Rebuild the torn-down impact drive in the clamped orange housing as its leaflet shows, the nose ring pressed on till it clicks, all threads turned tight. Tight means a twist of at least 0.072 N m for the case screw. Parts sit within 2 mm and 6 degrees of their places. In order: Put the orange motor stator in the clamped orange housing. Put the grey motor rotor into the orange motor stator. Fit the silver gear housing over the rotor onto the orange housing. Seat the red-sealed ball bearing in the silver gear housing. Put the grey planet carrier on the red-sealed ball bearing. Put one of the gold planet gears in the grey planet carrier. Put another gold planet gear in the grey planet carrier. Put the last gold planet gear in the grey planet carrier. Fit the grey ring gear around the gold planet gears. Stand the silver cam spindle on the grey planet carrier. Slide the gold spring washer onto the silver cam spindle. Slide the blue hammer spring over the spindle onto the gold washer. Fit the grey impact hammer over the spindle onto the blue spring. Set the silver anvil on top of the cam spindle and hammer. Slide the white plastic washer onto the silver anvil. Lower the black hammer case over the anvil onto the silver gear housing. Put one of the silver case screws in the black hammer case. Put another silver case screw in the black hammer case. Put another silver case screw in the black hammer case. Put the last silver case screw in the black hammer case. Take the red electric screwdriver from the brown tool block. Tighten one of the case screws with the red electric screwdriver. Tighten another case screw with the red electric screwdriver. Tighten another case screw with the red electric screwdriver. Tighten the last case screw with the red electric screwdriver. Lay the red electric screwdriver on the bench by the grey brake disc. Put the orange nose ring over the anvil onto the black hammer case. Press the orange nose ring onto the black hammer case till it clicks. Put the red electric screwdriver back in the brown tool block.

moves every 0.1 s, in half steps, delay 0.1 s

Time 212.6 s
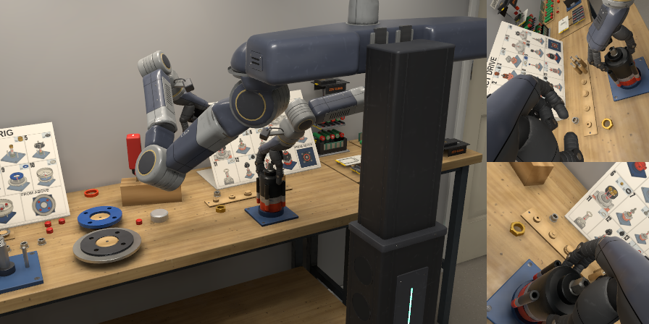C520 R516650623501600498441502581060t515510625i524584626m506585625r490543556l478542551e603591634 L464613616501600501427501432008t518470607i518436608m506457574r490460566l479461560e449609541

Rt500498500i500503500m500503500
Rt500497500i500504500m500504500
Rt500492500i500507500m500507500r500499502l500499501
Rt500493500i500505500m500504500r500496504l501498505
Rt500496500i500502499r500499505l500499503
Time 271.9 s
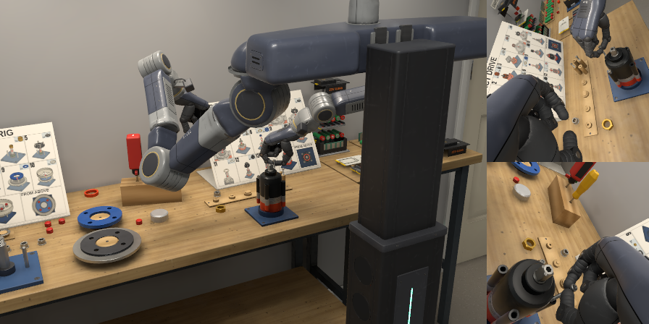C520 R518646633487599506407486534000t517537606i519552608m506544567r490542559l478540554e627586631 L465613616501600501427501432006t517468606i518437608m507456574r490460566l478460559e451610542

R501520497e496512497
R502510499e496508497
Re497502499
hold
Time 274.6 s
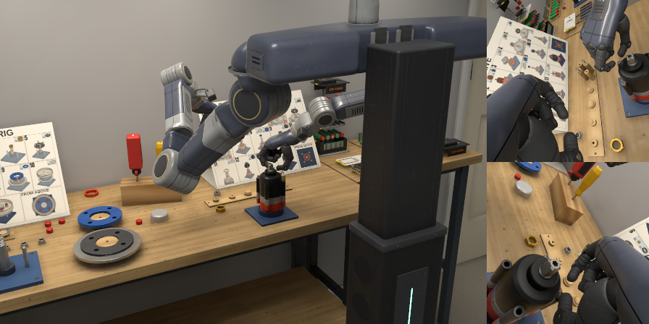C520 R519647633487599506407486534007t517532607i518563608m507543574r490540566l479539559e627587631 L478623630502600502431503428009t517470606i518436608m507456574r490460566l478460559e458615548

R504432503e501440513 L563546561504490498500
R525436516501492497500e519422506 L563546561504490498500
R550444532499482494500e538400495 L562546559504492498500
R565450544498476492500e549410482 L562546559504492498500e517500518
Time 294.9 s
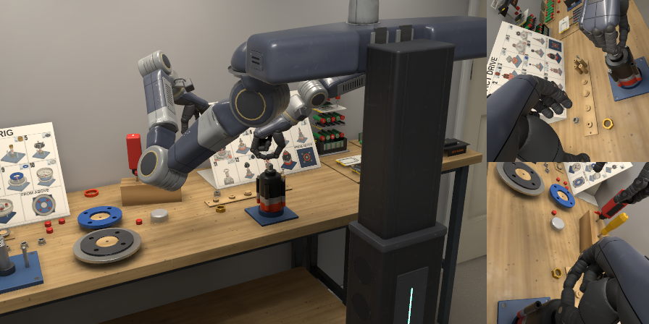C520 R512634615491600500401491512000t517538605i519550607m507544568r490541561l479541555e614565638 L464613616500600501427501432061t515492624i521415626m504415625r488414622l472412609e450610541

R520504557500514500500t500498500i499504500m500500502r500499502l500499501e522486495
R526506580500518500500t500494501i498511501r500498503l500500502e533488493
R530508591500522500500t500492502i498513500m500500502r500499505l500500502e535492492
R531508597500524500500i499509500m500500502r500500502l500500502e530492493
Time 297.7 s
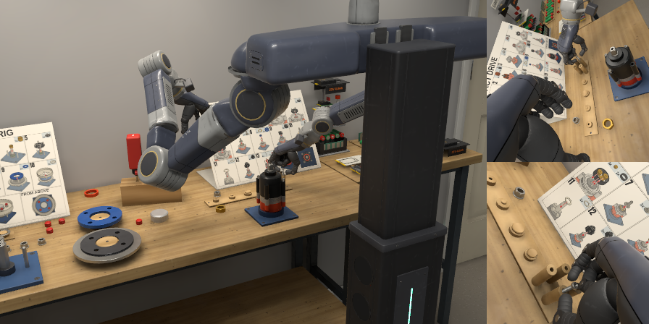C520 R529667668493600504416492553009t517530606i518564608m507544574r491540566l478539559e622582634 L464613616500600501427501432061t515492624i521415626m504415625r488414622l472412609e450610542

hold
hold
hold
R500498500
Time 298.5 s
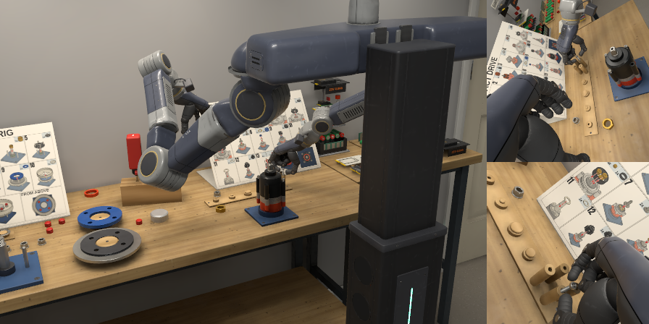C520 R529667669493600504416492553009t517530606i518564608m507544574r491540566l478539559e622582634 L464613616500600501427501432061t515492624i521415626m504415625r488414622l472412609e450610542

Rt500505500i500495500
hold
Ri500495500
Ri500495500
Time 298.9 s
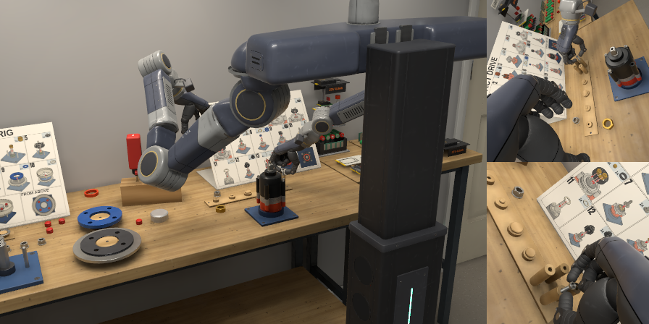C520 R529667669493600504416492553003t517534606i518561608m507544574r491540566l478539559e622582634 L464613616500600501427501432061t515492624i521415626m504415625r488414622l472412609e450610542

Ri500495500
Rt500501500i500495500
Rt500502500i500495500
Rt500503500i500496500
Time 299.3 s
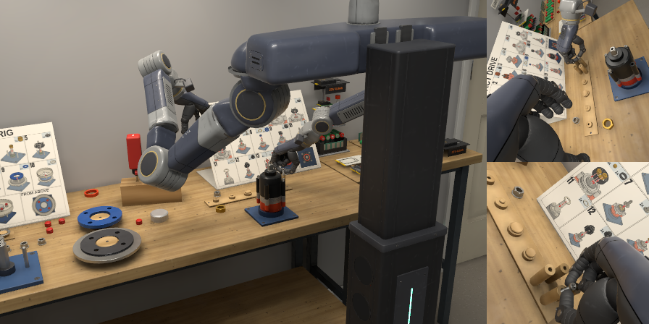C520 R529667669493600504416492553000t517536606i519555608m507544574r491540566l478539559e622582634 L464613616500600501427501432061t515492624i521415626m504415625r488414622l472412609e450610542

Rt500499500i500499500
Rt501501498i501498498m499500499r499501499
Rt501504497i501496497m500500497r500500497l501500497
Rr500500497
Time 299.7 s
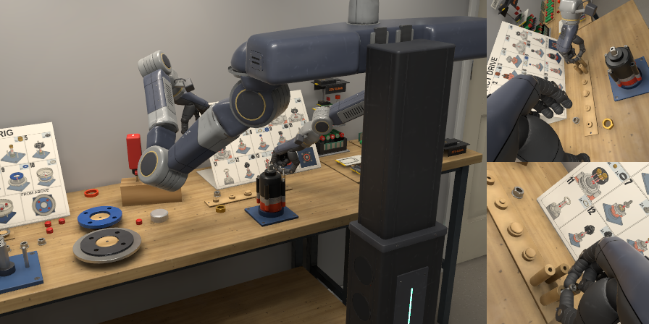C520 R529667669493600504416492553000t517536606i519553608m506544574r490540566l478539559e622582634 L464613616500600501427501432061t515492624i521415626m504415625r488414622l472412609e450610542

R501494497i500496498m500500497r500500497
R501486497m500500497r500500497l501501498
R501476497m500500497r500500497l501501498e500478504
R503468496t500504499i501496498m500500497r500500497l500500498e503470505
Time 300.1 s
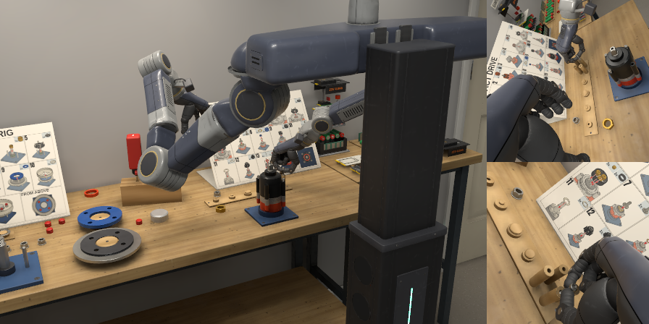C520 R529666669493600504416492553000t518537606i519552607m507544570r490540562l479539556e622581634 L464613616500600501427501432061t515492624i521415626m504415625r488414622l472412609e450610542

R501472497m500500497r500500497l500500498
R501484497
Rm500500497r500501498l500501498
hold
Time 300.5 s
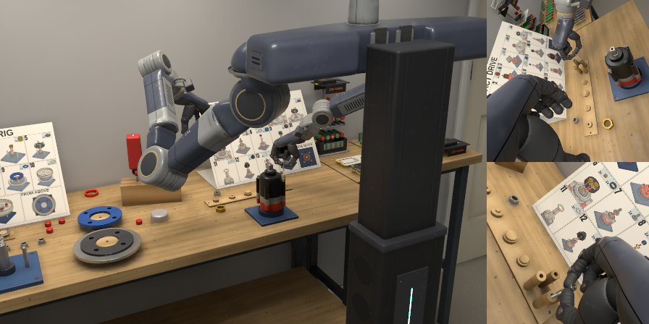C520 R529660669493600504416492553000t517537606i519552608m507544566r491540559l479540553e623577635 L464613616500600501427501432061t515492624i521415626m504415625r488414622l472412609e450610542

hold
R501478497m500501498r499501499l500501499
R501454497
R502440499
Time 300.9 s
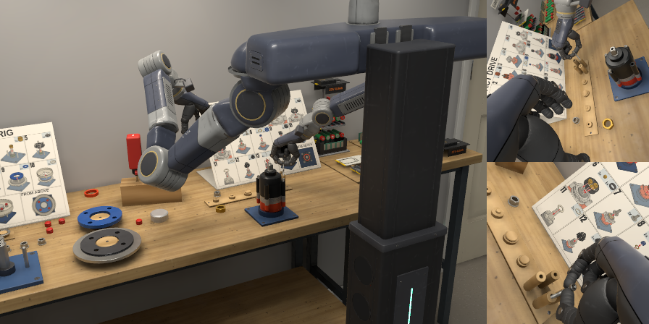C520 R529659669493600504416492553000t517537606i519552608m507544564r490541557l479541552e623576635 L464613616500600501427501432061t515492624i521415626m504415625r488414622l472412609e450610542

R499432498r500502499e504456503
R499418498e505444502
R502404499e510436497
R501396497e511438494
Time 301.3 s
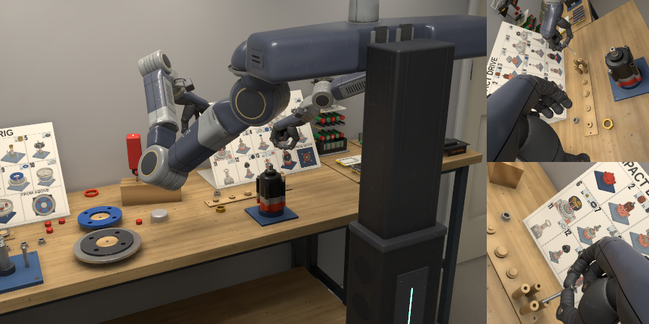C520 R528643669493600504416492553000t517537606i519552608m507545563r490543556l478542551e625565635 L464613616500600501427501432061t515492624i521415626m504415625r488414622l472412609e450610541

R498394492500498500500e511444491
R491404471500494500500e509450491
R484420447498488501500e504456491
R478450423498482501500e497470495
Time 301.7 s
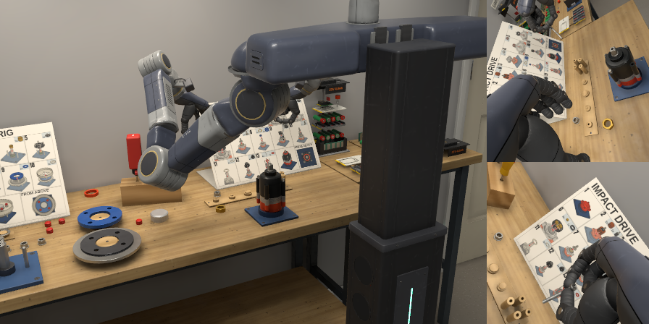C520 R528621667493600504415491551000t517537606i519552608m507545563r490543556l478542551e628552633 L464613616500600501427501432061t515492624i521415626m504415625r488414622l472412609e450610541

R473478405500478500500e491484500
R469494398500476500500e484490504
R470498396500476500500
R471500397500476500500
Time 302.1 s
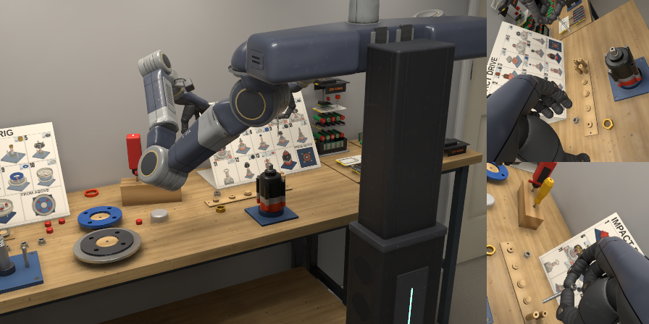C520 R522614648492600503408491537000t517537606i519552608m507545563r490543556l478542551e626546633 L464613616500600501427501432061t515492624i521415626m504415625r488414622l472412609e450610541

R471500397498476501500e466500509
R472510399498476501500e460500511
R476524406500478500500
R482554430500484500500
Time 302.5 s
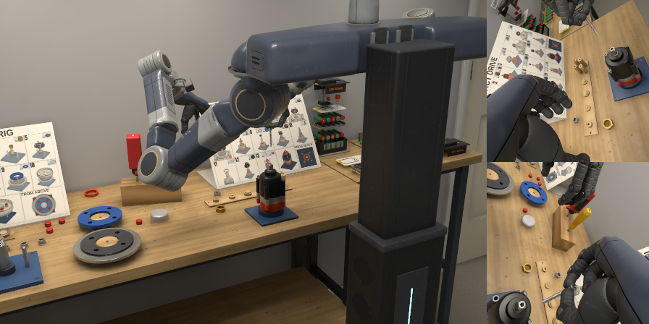C520 R515615625491600501402491520000t517537606i519552608m507545563r490543556l478542551e619546635 L464613616500600501427501432061t515492624i521415626m504415625r488414622l472412609e450610542

R490578457498490501500
R498576480
R502560495e492550507
R503532496e495522503
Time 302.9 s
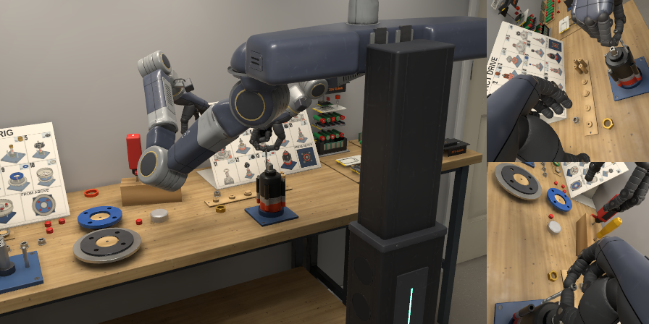C520 R512630615491600500401491512000t517537606i519552608m507545563r490543556l478542551e613557638 L464613616500600501427501432061t515492624i521415626m504415625r488414622l472412609e450610542

R503510496
Rt501504498i500495498
hold
R502500499
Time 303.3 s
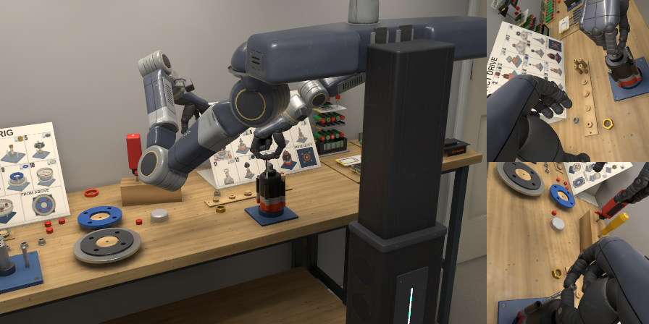C520 R512634615491600500401491512000t517537606i519552608m507545563r490543556l478542551e612560638 L464613616500600501427501432061t515492624i521415626m504415625r488414622l472412609e450610541

R502512499504500503500
R501524497506500503500
R503524496505500502500
R503520496
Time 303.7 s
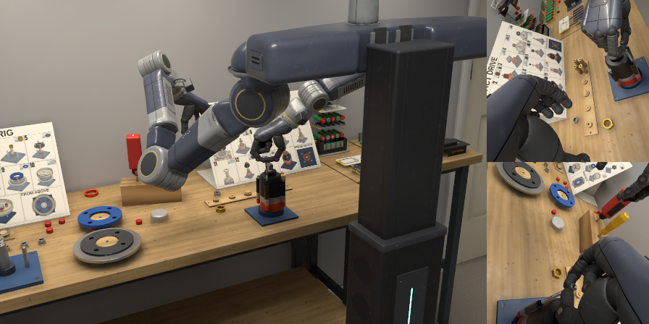C520 R512637615490599502401490511000t517537606i519552608m507545563r490543556l478542551e613565638 L464613616500600501427501432061t515492624i521415626m504415625r488414622l472412609e450610541

R501516497
R502514499
R502510499
R502506499
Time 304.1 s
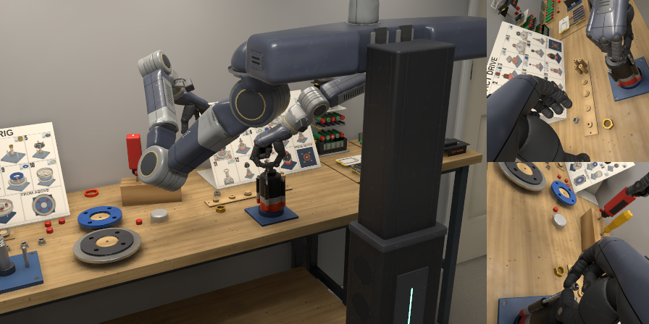C520 R512640614490599503401489511000t517537606i519552608m507545563r490543556l478542551e613569638 L464613616500600501427501432061t515492624i521415626m504415625r488414622l472412609e450610541

hold
hold
R503496496
R501492497
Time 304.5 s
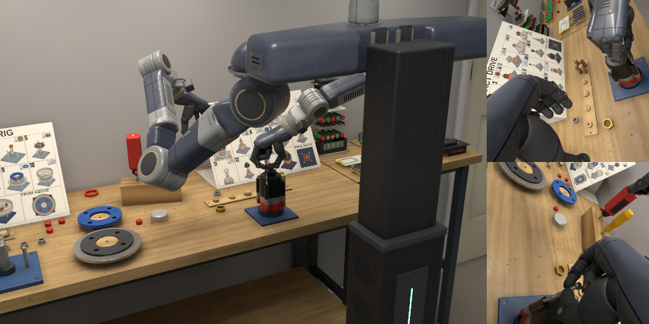C520 R512641615490599503401489511000t517537606i519552608m507545563r490543556l478542551e613569638 L464613616500600501427501432061t515492624i521415626m504415625r488414622l472412609e450610541

R502494499501500502500i501496497
Rt501502499i501498498m500500501r500500501l500500501
Rm500499503r500499502l500499502
Rm500499504r500499503
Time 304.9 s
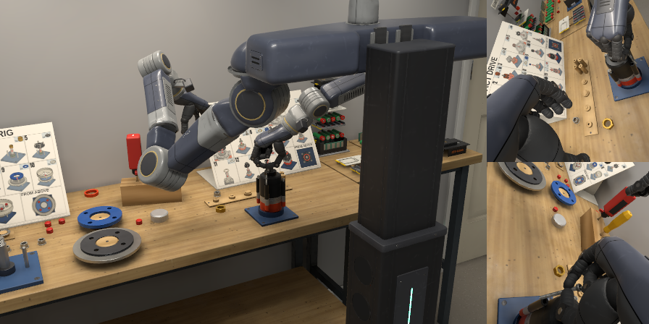C520 R512640615489599503401489511000t518537606i519552608m507545563r490543556l478542551e613569638 L464613616500600501427501432061t515492624i521415626m504415625r488414622l472412609e450610541

Rl501499502
R501498497504500500500
R501496497511500499500
R501496497512500498500
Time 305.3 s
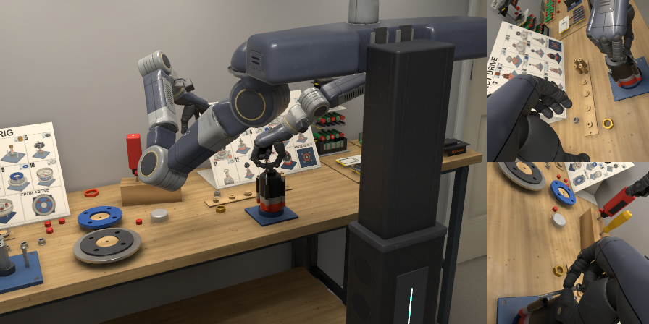C520 R512640615489599505401489511000t518537606i520552608m507544567r490542559l479540554e613569638 L464613616500600501427501432061t515492624i521415626m504415625r488414622l472412609e450610541

R501498497511500499500
R501498497511500499500
R501498497513500499500
R501498497513500499500e485498502
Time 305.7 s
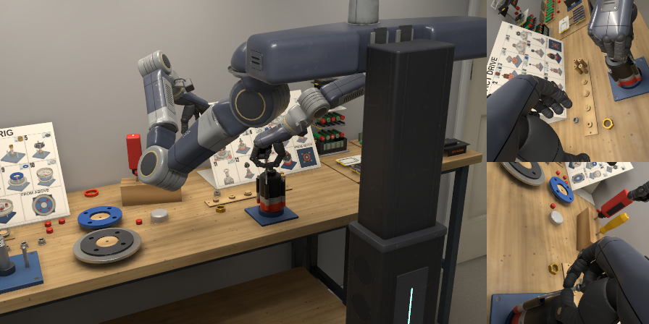C520 R512640615491599513401489510000t518537606i520552608m507544567r490542559l479540554e611571638 L464613616500600501427501432061t515492624i521415626m504415625r488414622l472412609e450610541

R501498497511500499500i500497498
hold
R502498499t500503499
hold
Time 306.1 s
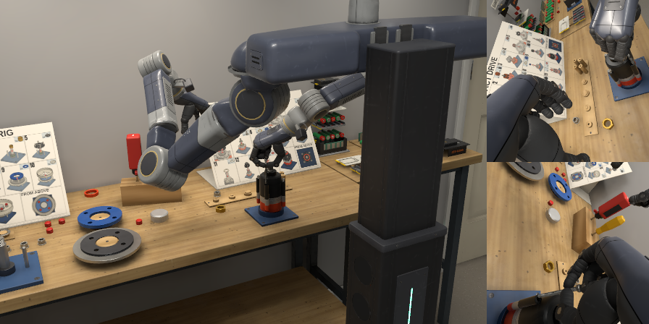C520 R511640615491598521401489509000t518537606i519552608m507544567r490542559l479540554e609571639 L464613616500600501427501432061t515492624i521415626m504415625r488414622l472412609e450610541

hold
R504500500
R505500502
hold
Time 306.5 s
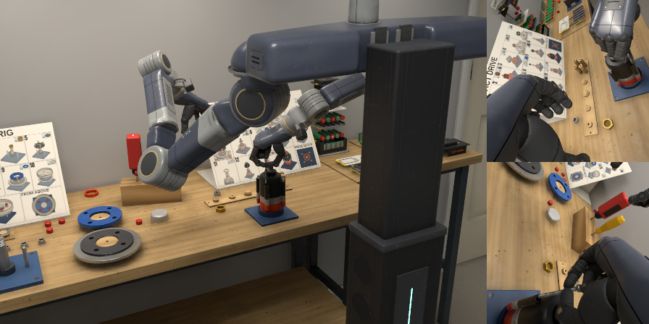C520 R512639615491597521401489509000t518537606i519552608m507544567r490542559l479540554e609571639 L464613616500600501427501432061t515492624i521415626m504415625r488414622l472412609e450610541

R504500500
hold
R502500499
hold
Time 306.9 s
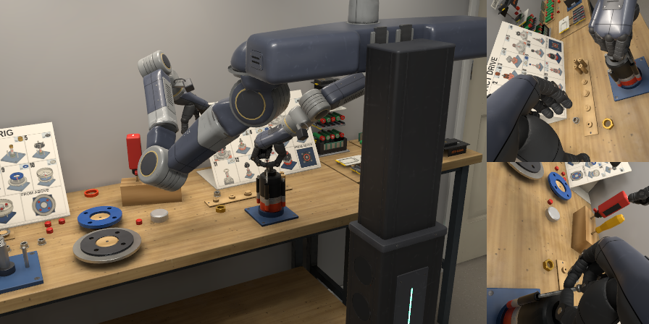C520 R512640616491597521401489509000t518537606i519552608m507544567r490542559l479540554e610571639 L464613616500600501427501432061t515492624i521415626m504415625r488414622l472412609e450610541

hold
R501500497
R499502498
R499504498
R501504497
R504504498
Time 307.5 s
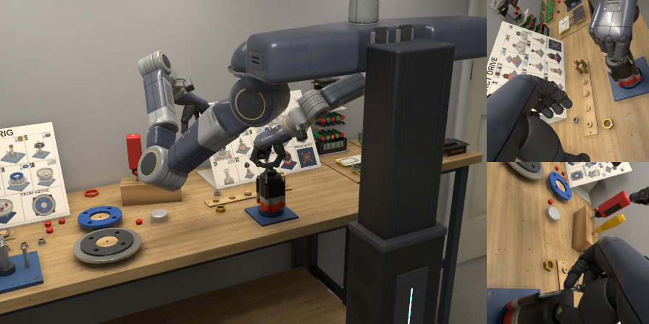C520 R512640616491598520401489509000t518537606i519552608m507544567r490542559l479540554e609571639 L464613616500600501427501432061t515492624i521415626m504415625r488414622l472412609e450610541

R504504498
hold
hold
R502500499
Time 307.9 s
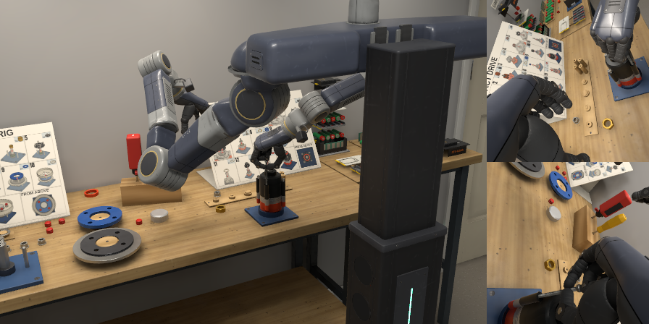C520 R512641616491597521401489509000t518537606i519552608m507544567r490542559l479540554e609572638 L464613616500600501427501432061t515492624i521415626m504415625r488414622l472412609e450610541

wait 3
R501502497502500499500
R502506495504500500500
R502510495506500499500
R500510496508500498500
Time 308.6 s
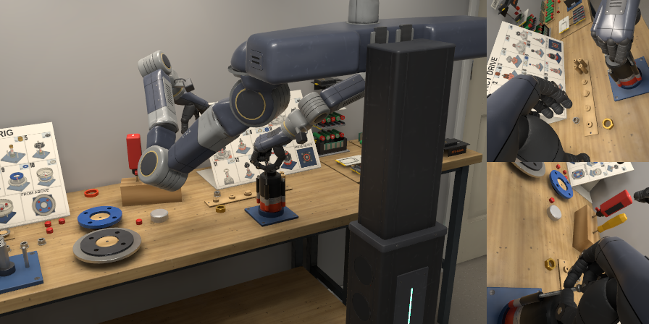C520 R512642615492597522401490509000t518537606i519552608m507544567r490542559l479540554e608574638 L464613616500600501427501432061t515492624i521415626m504415625r488414622l472412609e450610541

R500510496505500497500
R502512495504500498500
R503518496
R501520497
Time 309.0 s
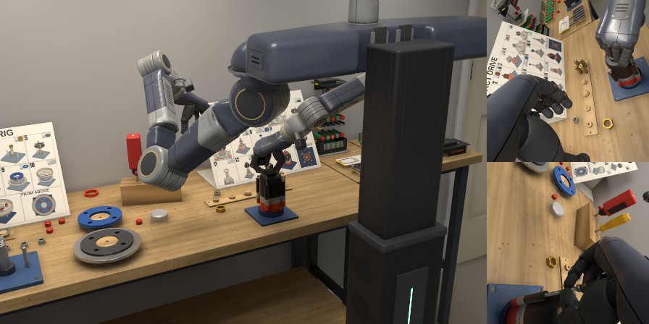C520 R512645615494596526401491509000t518537606i519552608m507544567r490542559l479540554e607576638 L464613616500600501427501432061t515492624i521415626m504415625r488414622l472412609e450610541

R502518499
R502516499
hold
hold
